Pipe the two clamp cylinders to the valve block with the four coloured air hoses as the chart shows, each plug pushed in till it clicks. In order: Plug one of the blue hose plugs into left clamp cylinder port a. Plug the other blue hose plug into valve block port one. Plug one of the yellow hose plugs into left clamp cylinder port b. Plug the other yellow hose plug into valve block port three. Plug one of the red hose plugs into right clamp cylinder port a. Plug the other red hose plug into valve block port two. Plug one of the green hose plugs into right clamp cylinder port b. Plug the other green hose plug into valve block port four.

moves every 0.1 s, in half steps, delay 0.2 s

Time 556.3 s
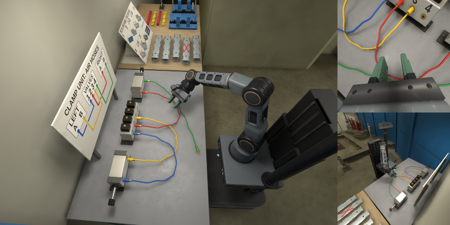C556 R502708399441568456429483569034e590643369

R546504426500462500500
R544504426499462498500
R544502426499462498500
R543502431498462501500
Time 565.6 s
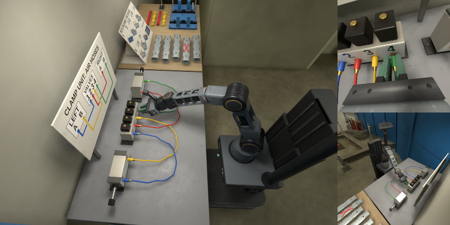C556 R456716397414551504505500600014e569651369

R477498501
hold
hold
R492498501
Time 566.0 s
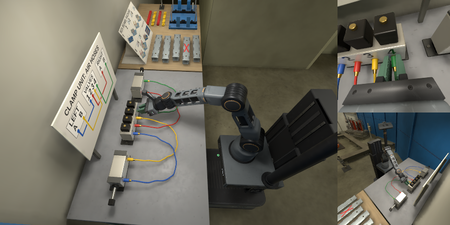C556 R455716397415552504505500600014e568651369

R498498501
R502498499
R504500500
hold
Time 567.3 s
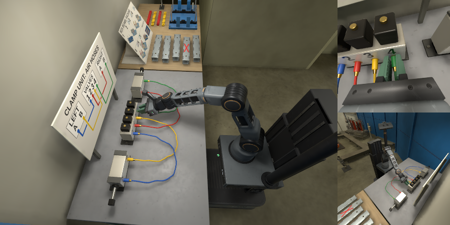C556 R455716397414551504505500600014e569651369

hold
hold
R500498500
R511482500
R523462499500500500536
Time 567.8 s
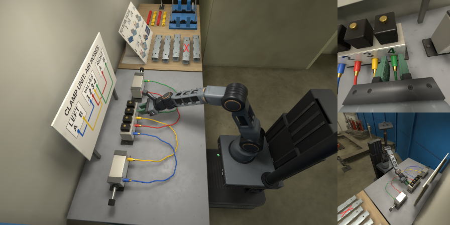C556 R455716397414551505505500600024e569651369

R544438497
R561424495
R573420494
R580424496
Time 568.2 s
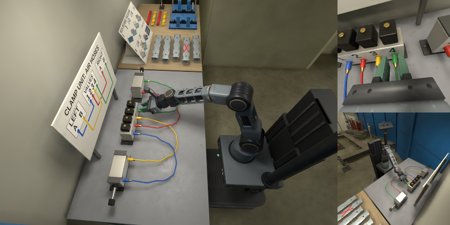C556 R461707397414551505505500600029e579645365

R571440495
R556454495
R532476498
hold
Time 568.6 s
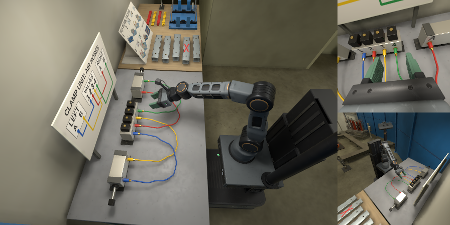C556 R477692396414550505505500600060e595640360

hold
hold
hold
hold
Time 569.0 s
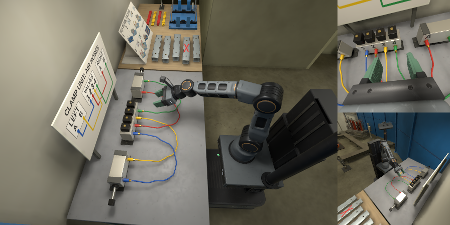C556 R479690396414551505505500600060e596640359

hold
R497498499
hold
hold
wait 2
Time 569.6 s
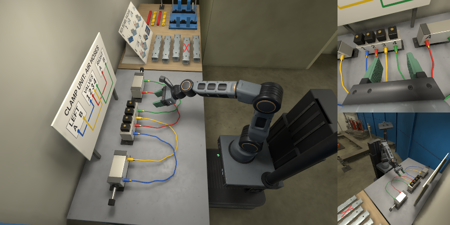C556 R479690396414551504505500600060e596640359

hold
hold
hold
hold
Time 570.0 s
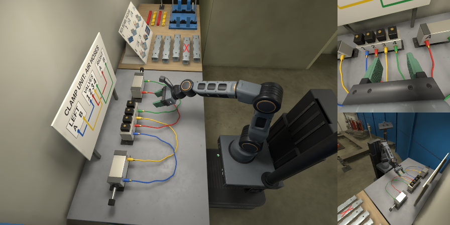C556 R479690396414551504505500600060e596640359

hold
hold
hold
hold
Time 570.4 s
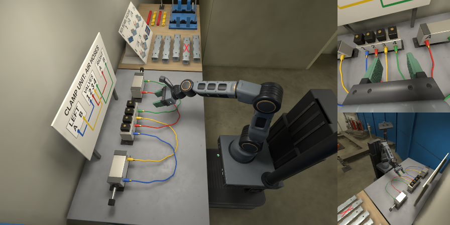C556 R479690396414551504505500600060e596640359

done
